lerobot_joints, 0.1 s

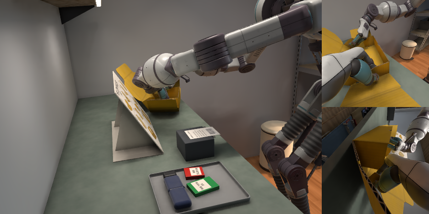R joints 26 48 -3 105 77 -37 -102, 726 -403 50, 83 -14 -53, 16 99 -1, 0, tips 18 49 152, 26 66 153, 6 67 154. L joints 103 12 -100 65 128 -64 -53, 677 -149 30, -38 5 -92, 15 99 -1, 0, tips 21 -48 152, 29 -65 154, 6 -66 154. Torso joints 441. Base. Camera 751 1184 489, -2 -95 -32, -100 5 -8
{"right_j1.pos": 25.7, "right_j2.pos": 47.8, "right_j3.pos": -3.0, "right_j4.pos": 105.3, "right_j5.pos": 77.4, "right_j6.pos": -37.4, "right_j7.pos": -102.1, "right_grip.pos": 0, "right_thumb_x.pos": 18.3, "right_thumb_y.pos": 49.2, "right_thumb_z.pos": 151.7, "right_index_x.pos": 25.6, "right_index_y.pos": 65.9, "right_index_z.pos": 153.4, "right_middle_x.pos": 5.9, "right_middle_y.pos": 66.7, "right_middle_z.pos": 154.0, "left_j1.pos": 103.1, "left_j2.pos": 12.0, "left_j3.pos": -100.2, "left_j4.pos": 65.2, "left_j5.pos": 128.3, "left_j6.pos": -63.7, "left_j7.pos": -53.1, "left_grip.pos": 0, "left_thumb_x.pos": 21.4, "left_thumb_y.pos": -48.2, "left_thumb_z.pos": 152.3, "left_index_x.pos": 29.0, "left_index_y.pos": -65.1, "left_index_z.pos": 154.2, "left_middle_x.pos": 6.5, "left_middle_y.pos": -65.5, "left_middle_z.pos": 153.6, "t1.pos": 440.7, "forward.pos": 0.0, "left.pos": 0.0, "turn_left.pos": 0.0}

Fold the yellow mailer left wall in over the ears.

{"right_j1.pos": 21.6, "right_j2.pos": 45.2, "right_j3.pos": -1.3, "right_j4.pos": 106.9, "right_j5.pos": 74.1, "right_j6.pos": -30.6, "right_j7.pos": -105.2, "right_grip.pos": 0, "right_thumb_x.pos": 26.7, "right_thumb_y.pos": 79.1, "right_thumb_z.pos": 138.8, "right_index_x.pos": 29.0, "right_index_y.pos": 42.9, "right_index_z.pos": 142.3, "right_middle_x.pos": 6.6, "right_middle_y.pos": 56.6, "right_middle_z.pos": 148.3, "left_j1.pos": 103.5, "left_j2.pos": 13.0, "left_j3.pos": -100.6, "left_j4.pos": 67.9, "left_j5.pos": 126.4, "left_j6.pos": -61.1, "left_j7.pos": -52.5, "left_grip.pos": 0, "left_thumb_x.pos": 25.8, "left_thumb_y.pos": -78.6, "left_thumb_z.pos": 138.8, "left_index_x.pos": 28.9, "left_index_y.pos": -44.2, "left_index_z.pos": 143.9, "left_middle_x.pos": 6.8, "left_middle_y.pos": -56.2, "left_middle_z.pos": 149.3, "t1.pos": 440.4, "forward.pos": 0.0, "left.pos": 0.0, "turn_left.pos": 0.0}
